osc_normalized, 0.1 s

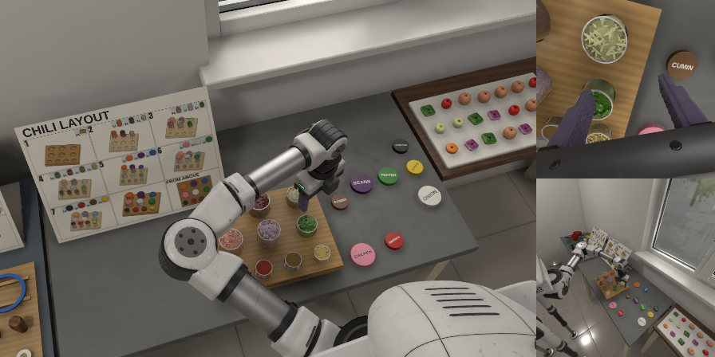R 665 -102 96, 0 0 -100, 38 -93 0, 68. Base. Camera 109 241 1165, 50 -20 -84, -33 -94 3

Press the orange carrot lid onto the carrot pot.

[0.142, -0.032, -0.013, 0.000, 0.000, 0.000, -0.24, 0.000, 0.000, 0.000]
